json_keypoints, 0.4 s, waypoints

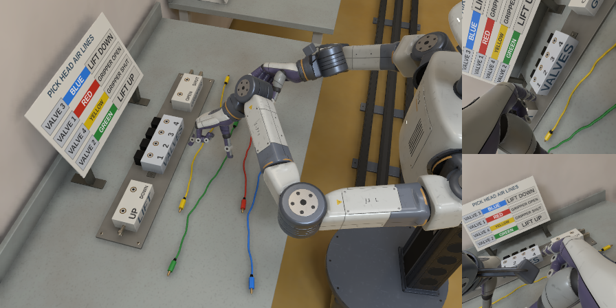R 537 -89 214, 55 62 -56, 75 -66 2, 72, tips 15 -12 123, 15 106 124, 6 44 75, -10 40 67, -21 39 60. L 643 35 128, 7 40 -91, -96 28 5, 72, tips 15 12 123, 15 -106 124, 6 -44 75, -10 -40 67, -21 -39 60. Base. Camera 480 794 1099, 8 -61 -79, -99 -13 -1
{"right": {"points": [470.8, -163.5, 281.2, 502.2, -59.0, 213.2, 571.7, -119.3, 214.9], "thumb": [15.1, -12.3, 123.0], "index": [15.3, 105.6, 123.8], "middle": [6.0, 43.8, 74.5], "ring": [-10.0, 40.1, 66.6], "little": [-20.9, 39.1, 59.7]}, "left": {"points": [635.0, -13.0, 238.0, 599.2, 47.7, 130.5, 687.4, 22.2, 126.0], "thumb": [15.1, 12.3, 123.0], "index": [15.3, -105.6, 123.8], "middle": [6.2, -43.7, 74.6], "ring": [-10.0, -40.3, 66.5], "little": [-21.0, -39.1, 59.7]}, "base": [0.0, 0.0, 0.000]}

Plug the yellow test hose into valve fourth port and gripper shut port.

{"right": {"points": [470.6, -163.4, 280.8, 502.0, -59.0, 212.9, 571.4, -119.2, 214.5], "thumb": [14.9, -12.0, 123.1], "index": [15.4, 105.7, 124.1], "middle": [5.9, 43.5, 74.7], "ring": [-10.1, 40.3, 66.4], "little": [-21.5, 39.2, 60.2]}, "left": {"points": [680.9, 50.9, 270.8, 645.0, 147.5, 194.0, 736.2, 137.9, 194.1], "thumb": [15.0, 12.0, 123.1], "index": [15.4, -105.7, 124.1], "middle": [6.0, -43.4, 74.8], "ring": [-10.1, -40.5, 66.4], "little": [-21.5, -39.2, 60.2]}, "base": [0.0, -0.1, 0.000]}
